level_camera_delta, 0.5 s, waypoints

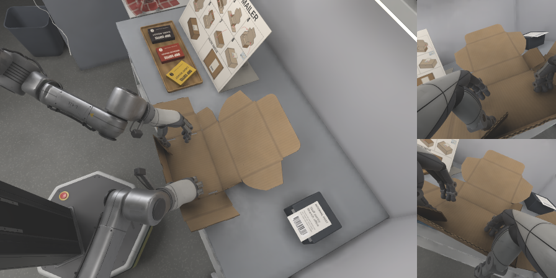R -15 800 191, -13 97 20, 94 6 34, 76, tips 11 2 134, 25 96 135, 7 91 134, -11 92 130. L -30 780 346, 18 95 -27, -92 6 -39, 47, tips 14 -20 134, 25 -83 135, 6 -83 135, -11 -84 131. Base. Camera 1622, 9 90 42, 100 -10 0

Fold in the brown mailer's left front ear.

R502502501500500500505t500504500i500500500m499516502r499506502 L502501500500500500502t500502500i500500500m500500500r500500500 B500500500
